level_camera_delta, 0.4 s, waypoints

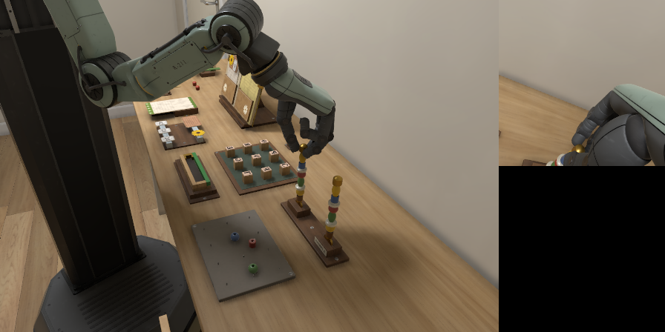R 104 356 626, 0 100 0, 100 0 2, 7, tips 26 42 148, 27 73 151, 4 63 150, -14 50 75. Camera 528, 0 54 84, 100 0 0

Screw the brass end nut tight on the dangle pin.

R500499500500500500506t486497500i511491500m506512500r500500500
